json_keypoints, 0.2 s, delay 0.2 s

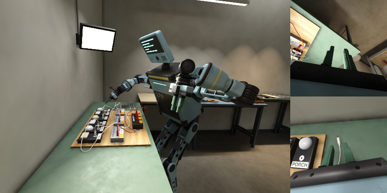R 455 -488 66, 75 -16 -64, -19 -98 1, 27. L 368 419 244, 20 1 -98, -3 100 0, 27. Base. Camera 849 909 443, -51 -83 -21, -86 51 5
{"right": {"points": [364.7, -469.5, 142.4, 459.6, -465.4, 65.4, 450.5, -511.2, 66.0]}, "left": {"points": [343.0, 417.8, 361.0, 366.9, 441.8, 243.6, 368.1, 395.3, 243.5]}, "base": [0.0, 0.0, 0.000]}

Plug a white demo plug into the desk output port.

{"right": {"points": [370.7, -469.8, 140.3, 465.6, -465.9, 63.3, 456.4, -511.7, 63.8]}, "left": {"points": [342.8, 417.7, 361.1, 366.7, 441.8, 243.6, 368.0, 395.2, 243.6]}}
